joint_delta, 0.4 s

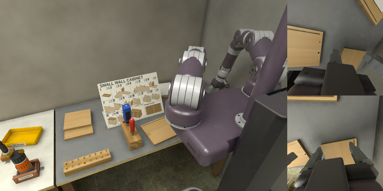R joints 29 65 25 67 21 26 -46, 463 -379 907, 7 14 -99, -4 -99 -14, 90. L joints -41 79 10 58 24 20 27, 455 -197 905, 10 -27 -96, 13 -95 28, 0. Torso joints 905. Base. Camera -339 500 1659, 76 -31 -57, -39 -92 -2

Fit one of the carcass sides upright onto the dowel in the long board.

R494493503508500494505500 L504492507506514495482500 B498446500
